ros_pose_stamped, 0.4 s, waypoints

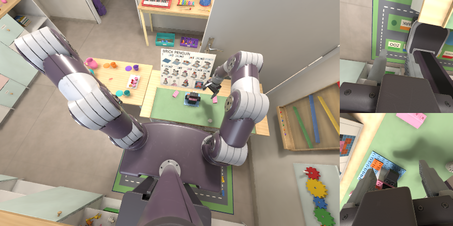R 503 -211 137, -1 1 -100, -71 -70 0, 81. L 232 389 209, 0 0 -100, 0 -100 0, 36. Base. Camera -2 10 898, 36 6 -93, 16 -99 0
right_pose: {position: {x: 0.5026, y: -0.2111, z: 0.1365}, orientation: {x: -0.923, y: 0.385, z: 0.005, w: 0.002}}
right_gripper: {position: 0.0815}
left_pose: {position: {x: 0.2322, y: 0.3885, z: 0.2086}, orientation: {x: 1.000, y: -0.002, z: -0.002, w: 0.002}}
left_gripper: {position: 0.0356}
base: {forward: 0.0000, left: 0.0000, turn_left: 0.000}

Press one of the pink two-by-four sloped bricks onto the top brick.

right_pose: {position: {x: 0.5165, y: -0.2722, z: 0.0946}, orientation: {x: -0.801, y: 0.599, z: 0.004, w: 0.000}}
left_pose: {position: {x: 0.2322, y: 0.3889, z: 0.2083}, orientation: {x: 1.000, y: -0.006, z: 0.001, w: -0.002}}
base: {forward: 0.0000, left: -0.0002, turn_left: 0.000}
